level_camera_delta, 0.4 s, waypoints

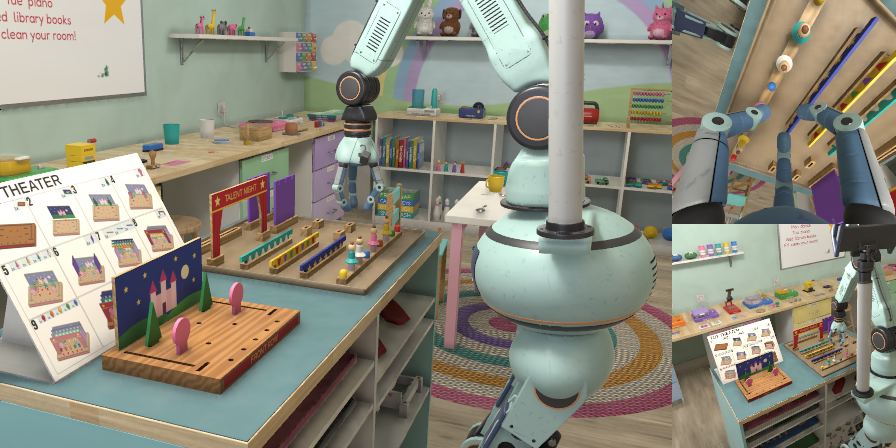R 51 337 1490, 1 100 -1, -93 1 36, 35, tips 0 -26 147, 22 13 146, -22 13 147. Base. Camera 476, 1 25 97, 100 -2 0

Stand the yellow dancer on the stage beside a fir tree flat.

R579526633501500500501t500500500i500500500m500500500 B500500500
